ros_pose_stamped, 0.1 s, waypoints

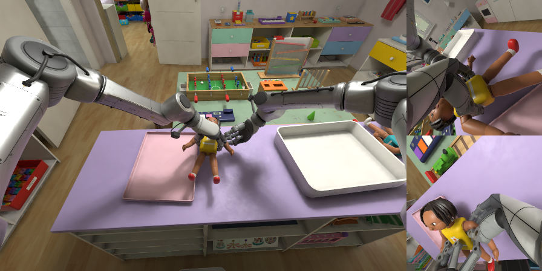R 640 -121 841, -28 93 -23, 23 -17 -96, 18, tips 16 33 134, 26 68 135, 6 67 135, -11 47 60. L 606 -56 839, 16 -5 -99, 20 98 -2, 66, tips 11 -6 134, 26 -88 135, 7 -88 135, -11 -47 60. Base. Head -3 46. Camera 138 -5 1390, 69 -4 -72, -5 -100 0
right_pose: {position: {x: 0.6398, y: -0.1208, z: 0.8410}, orientation: {x: -0.765, y: -0.177, z: 0.037, w: 0.618}}
right_gripper: {position: 0.0179}
right_thumb: {thumb_x: 0.0158, thumb_y: 0.0334, thumb_z: 0.1338}
right_index: {index_x: 0.0256, index_y: 0.0681, index_z: 0.1354}
right_middle: {middle_x: 0.0060, middle_y: 0.0669, middle_z: 0.1347}
right_ring: {ring_x: -0.0108, ring_y: 0.0471, ring_z: 0.0601}
left_pose: {position: {x: 0.6056, y: -0.0564, z: 0.8394}, orientation: {x: 0.098, y: 0.992, z: -0.016, w: 0.082}}
left_gripper: {position: 0.0659}
left_thumb: {thumb_x: 0.0113, thumb_y: -0.0059, thumb_z: 0.1337}
left_index: {index_x: 0.0257, index_y: -0.0879, index_z: 0.1354}
left_middle: {middle_x: 0.0070, middle_y: -0.0881, middle_z: 0.1350}
left_ring: {ring_x: -0.0107, ring_y: -0.0468, ring_z: 0.0603}
base: {forward: 0.0000, left: 0.0000, turn_left: 0.000}
head: {pan: -0.052, tilt: 0.800}

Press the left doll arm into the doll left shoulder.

right_pose: {position: {x: 0.6424, y: -0.1089, z: 0.8410}, orientation: {x: -0.761, y: -0.190, z: 0.048, w: 0.618}}
right_gripper: {position: 0.0032}
right_thumb: {thumb_x: 0.0108, thumb_y: 0.0655, thumb_z: 0.1208}
right_index: {index_x: 0.0236, index_y: 0.0512, index_z: 0.1294}
right_middle: {middle_x: 0.0054, middle_y: 0.0502, middle_z: 0.1261}
right_ring: {ring_x: -0.0108, ring_y: 0.0464, ring_z: 0.0605}
left_pose: {position: {x: 0.6031, y: -0.0643, z: 0.8414}, orientation: {x: 0.104, y: 0.991, z: -0.017, w: 0.082}}
left_gripper: {position: 0.0513}
left_thumb: {thumb_x: 0.0139, thumb_y: -0.0479, thumb_z: 0.1261}
left_index: {index_x: 0.0247, index_y: -0.0739, index_z: 0.1334}
left_middle: {middle_x: 0.0069, middle_y: -0.0771, middle_z: 0.1330}
left_ring: {ring_x: -0.0107, ring_y: -0.0469, ring_z: 0.0603}
base: {forward: 0.0006, left: -0.0006, turn_left: 0.000}
head: {pan: -0.056, tilt: 0.797}
